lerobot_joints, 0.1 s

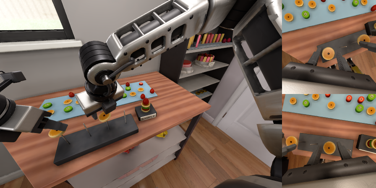R joints 130 17 -112 118 -85 58 76, 388 12 140, 39 16 -91, 41 -91 1, 52. L joints 131 58 -116 135 -87 64 48, 378 158 140, 38 -21 -90, -47 -88 1, 51. Torso joints 320. Base. Camera 121 -31 388, 75 -28 -59, -35 -94 0
{"right_j1.pos": 129.8, "right_j2.pos": 16.6, "right_j3.pos": -112.1, "right_j4.pos": 118.1, "right_j5.pos": -84.6, "right_j6.pos": 58.2, "right_j7.pos": 75.5, "right_grip.pos": 47, "left_j1.pos": 130.6, "left_j2.pos": 57.9, "left_j3.pos": -116.3, "left_j4.pos": 134.9, "left_j5.pos": -87.5, "left_j6.pos": 64.2, "left_j7.pos": 48.3, "left_grip.pos": 46, "t1.pos": 319.7, "forward.pos": 0.0, "left.pos": 0.0, "turn_left.pos": 0.0}

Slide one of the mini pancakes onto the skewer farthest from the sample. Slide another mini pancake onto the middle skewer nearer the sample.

{"right_j1.pos": 129.9, "right_j2.pos": 16.5, "right_j3.pos": -111.6, "right_j4.pos": 117.3, "right_j5.pos": -83.8, "right_j6.pos": 58.7, "right_j7.pos": 74.7, "right_grip.pos": 47, "left_j1.pos": 130.8, "left_j2.pos": 57.5, "left_j3.pos": -115.7, "left_j4.pos": 134.4, "left_j5.pos": -86.6, "left_j6.pos": 64.6, "left_j7.pos": 48.1, "left_grip.pos": 46, "t1.pos": 319.6, "forward.pos": 0.0, "left.pos": 0.0, "turn_left.pos": 0.0}
